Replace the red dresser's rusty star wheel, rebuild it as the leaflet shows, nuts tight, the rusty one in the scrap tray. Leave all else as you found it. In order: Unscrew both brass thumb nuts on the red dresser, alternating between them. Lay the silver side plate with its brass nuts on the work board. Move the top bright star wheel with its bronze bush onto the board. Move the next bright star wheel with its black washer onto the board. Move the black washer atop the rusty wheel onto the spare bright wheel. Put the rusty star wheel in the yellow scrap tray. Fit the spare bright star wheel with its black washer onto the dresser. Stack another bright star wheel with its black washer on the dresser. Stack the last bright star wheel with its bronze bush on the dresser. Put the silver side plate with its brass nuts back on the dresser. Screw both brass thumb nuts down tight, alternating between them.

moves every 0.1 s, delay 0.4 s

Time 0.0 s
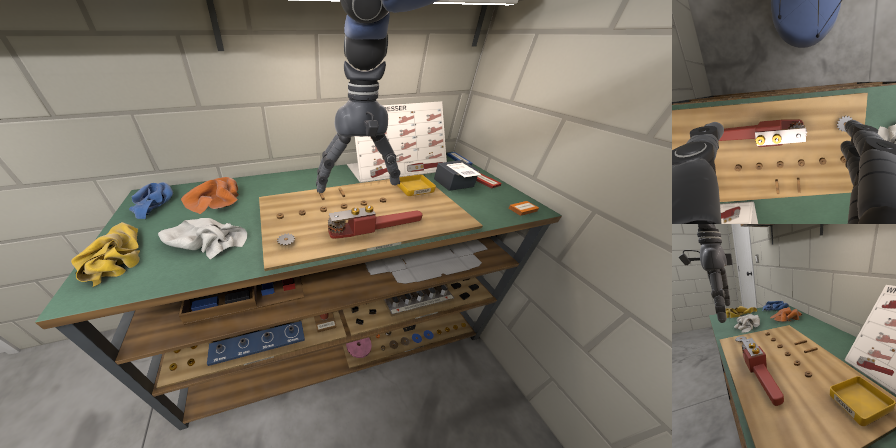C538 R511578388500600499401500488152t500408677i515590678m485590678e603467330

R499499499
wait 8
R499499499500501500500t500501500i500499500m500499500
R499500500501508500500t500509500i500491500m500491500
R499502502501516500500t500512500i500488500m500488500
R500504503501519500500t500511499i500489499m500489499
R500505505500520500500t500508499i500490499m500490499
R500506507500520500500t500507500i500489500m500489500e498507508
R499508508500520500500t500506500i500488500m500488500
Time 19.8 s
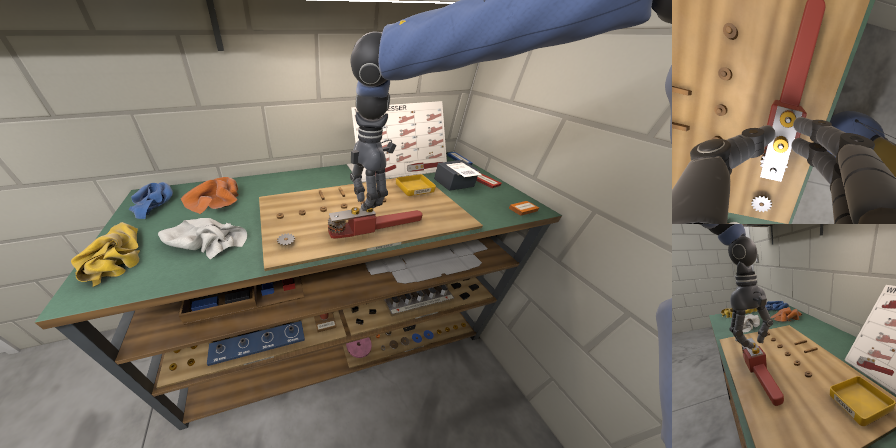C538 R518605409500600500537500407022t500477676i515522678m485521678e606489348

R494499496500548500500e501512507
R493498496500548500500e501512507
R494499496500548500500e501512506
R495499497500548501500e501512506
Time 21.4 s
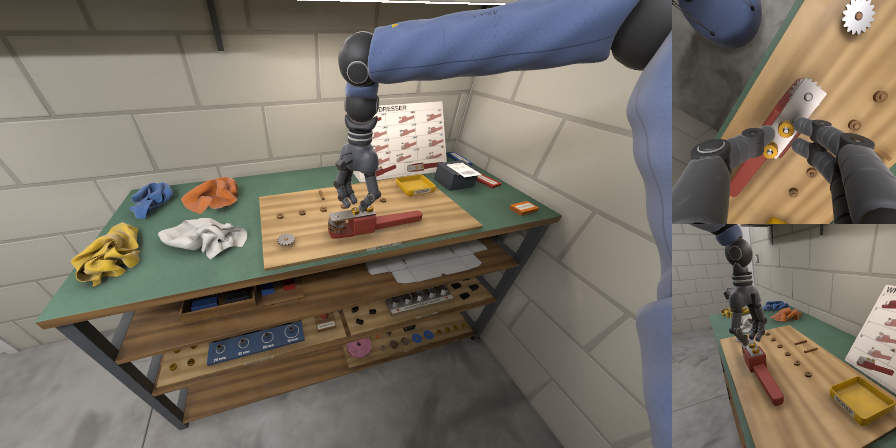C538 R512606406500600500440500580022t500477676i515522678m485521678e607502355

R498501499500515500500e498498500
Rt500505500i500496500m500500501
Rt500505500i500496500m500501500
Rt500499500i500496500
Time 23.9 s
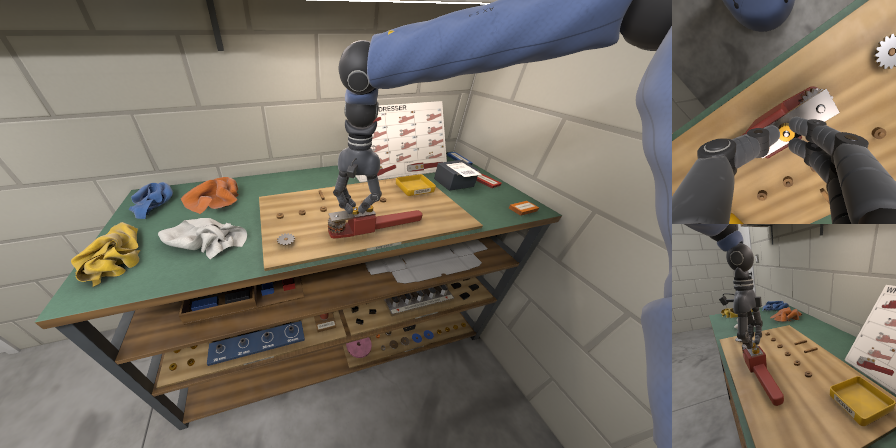C538 R512609407500600500402500519011t500483676i515515677m485517678e604494352

R497499500500451500500e492489496
R497499500500451500500
R497499499501451500500
R497499499501450500500e492489495
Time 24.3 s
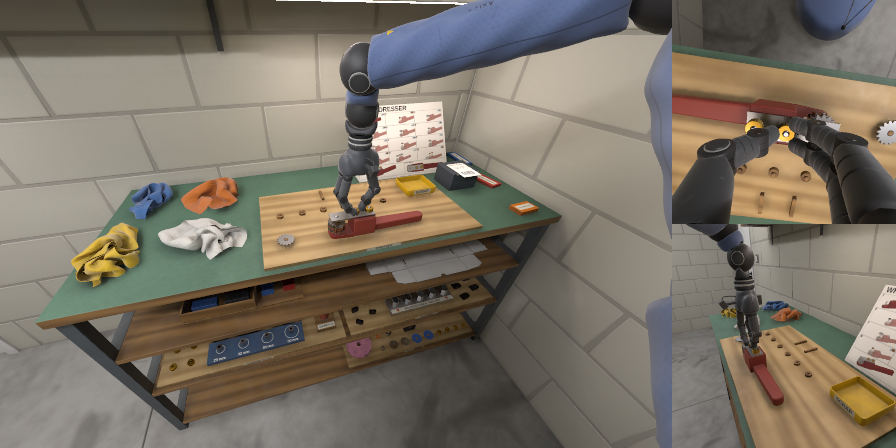C538 R512609407500600500410500456011t500483676i515515677m485517678e601490350

R497499499500450500500
R497499498500449500500e490488495
R498499498500449500500
R497499498500448500500
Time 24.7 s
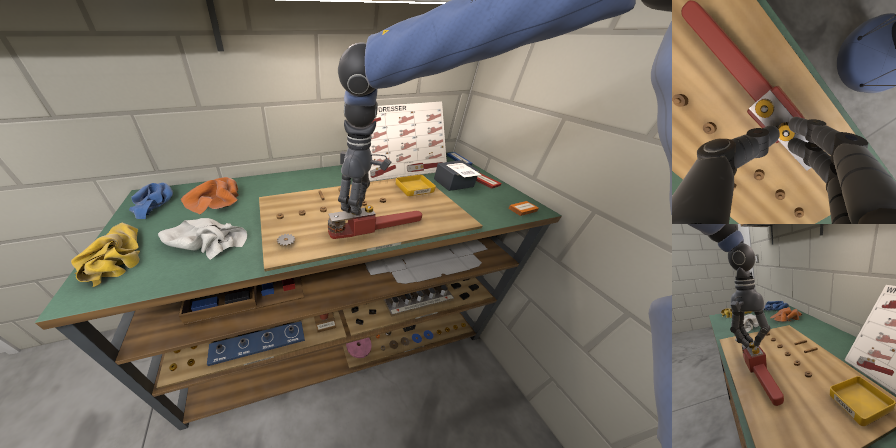C538 R512609408500600500462500408011t500483676i515515677m485516678e598485348

R498499498500449500500e488488494
R498499498501449500500
R498499497501449499500
R498499497500449499500e487488493
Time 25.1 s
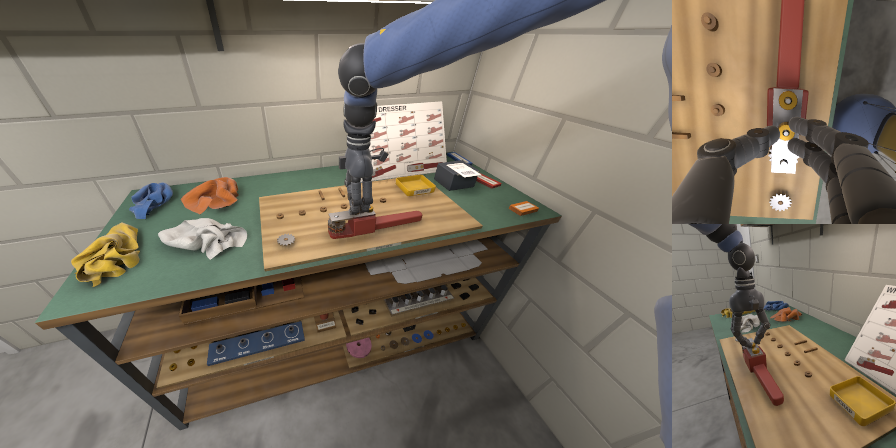C538 R511609408500600500536500407010t500483676i515516677m485516678e594479345

R499499498500448500500
R499499498500449500500e487487493
R500499497500449500500
R499499498500449499500
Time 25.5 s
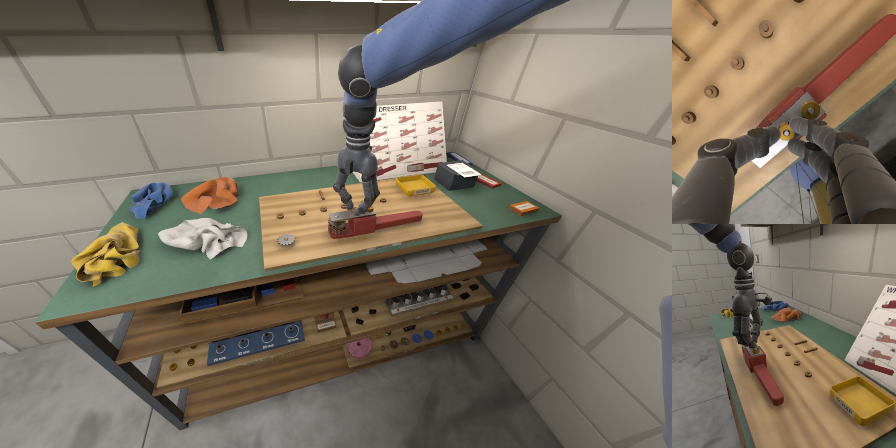C538 R511609407500600500594500466010t500484676i515516678m485516678e587471341

R500500498500449500500t500503499i500496499
R500499498500450500500e492494496
R500499499500455500500t500502499i500497499m500499500e498500499
R500498499500471500500t500501500i500499500e504505503
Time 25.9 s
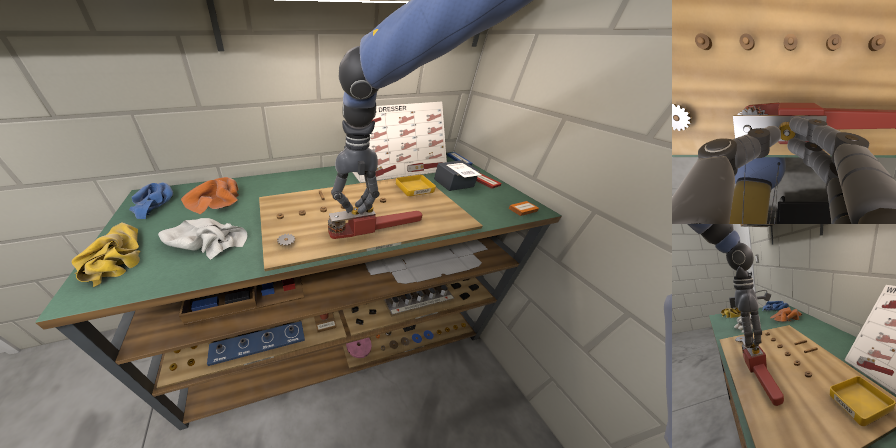C538 R511609407500600500595500531009t500485676i515516678m485516678e583466338

R499496499500492500500t500499500i500501500m500501500e513510507
R498494499500520500500t500498500i500503500m500502500e533530520
R497493500500541500500t500496500i500505500m500504500e548552532
R500494500500550500500t500495500m500504500e539549528
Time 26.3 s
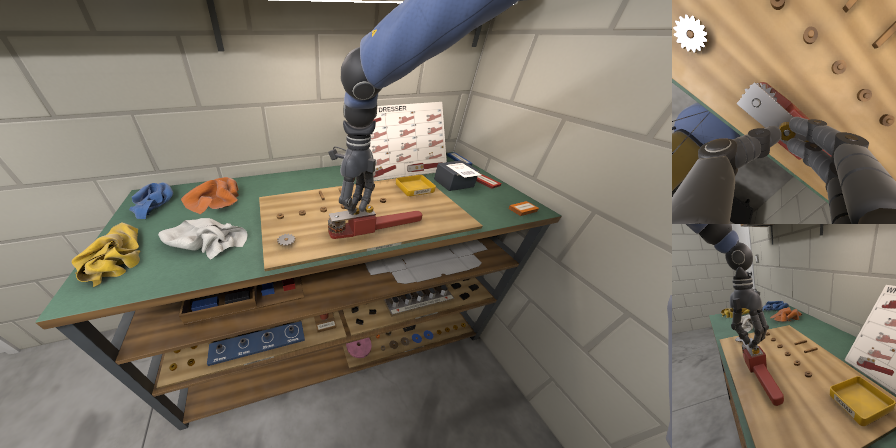C538 R511609406500600500551500586009t500485676i515516678m485516678e579462335

R500494500500552500500t500495500
R498494499500551500500
R499496499500550500500t500498501m500501500
R502499501500551500500t500499501e507515508
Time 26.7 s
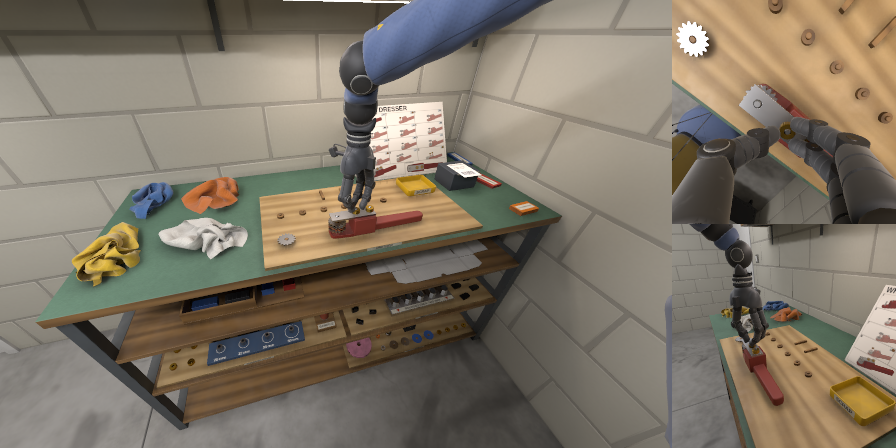C538 R511607406500600500567500575013t500483676i515518678m485518678e592474342

R503499502500551500500i500501500
R504499501500551500500
R504499501500548500500e505509504
R504499501500546500500e503504502
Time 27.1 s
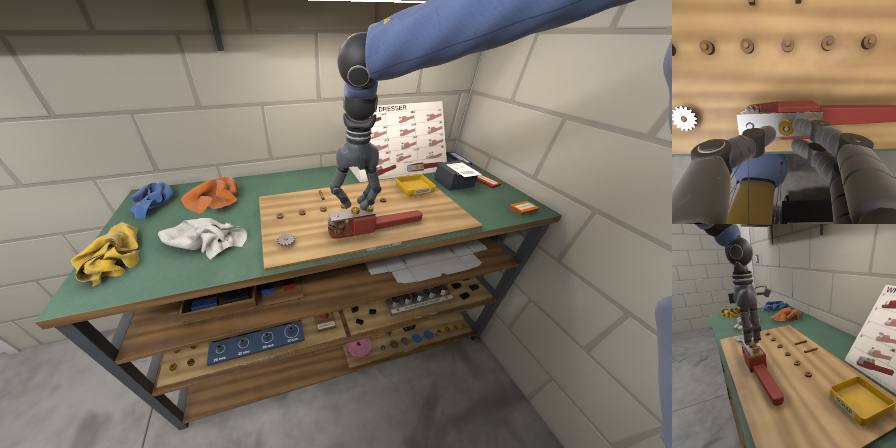C538 R511605407499600500600501500021t500478676i515521678m485521678e600485347

R505498501500546500500e505507503
R506499501500549500500e509513505
R507500502500550500500e510515505
R507499502500552500500e510514504
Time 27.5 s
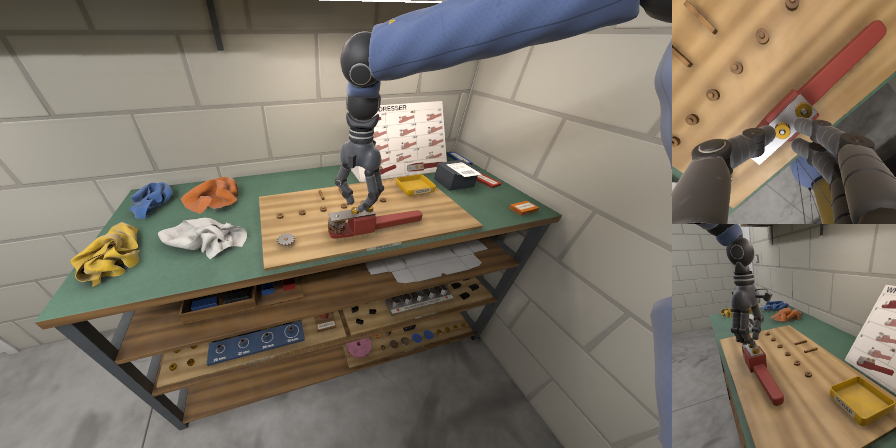C538 R513605408500600500574500433022t500477677i515522678m485521678e602488349

R507498500500551500500e510514504
R506498500500550500500e510514504
R506499500500550500500e509513503
R506499500500550500500e508513503
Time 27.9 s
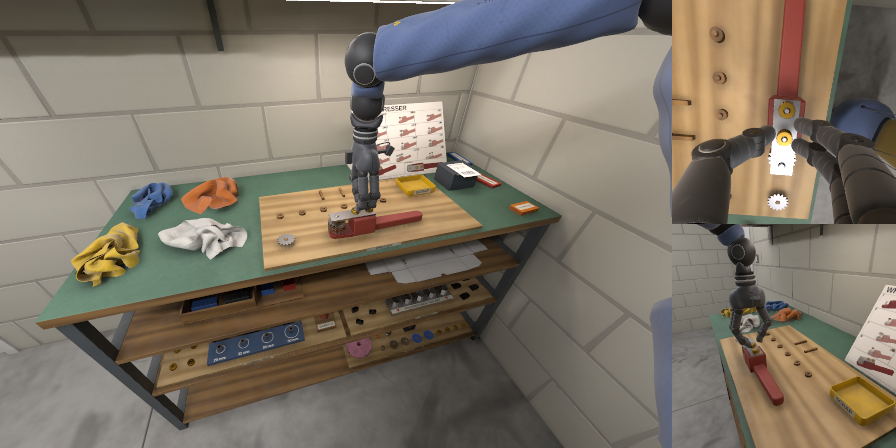C538 R516605409500600500511500401022t500477677i515522678m485521678e606493350

R506499499500550500500e508512503
R505498499500549500500e508512503
R504498499500550500500e507512503
R504500499500549500500e506512503
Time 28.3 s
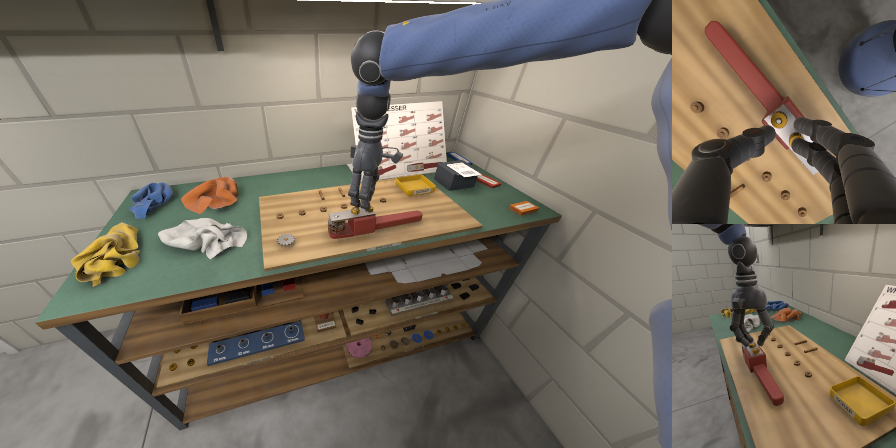C538 R519605409500600500448500415022t500477677i515522678m485521678e609497351

R502499499500547500500e502501500
R501499498500545500500e500494497
R500498498500546500500
R500499498500547501500e503508503
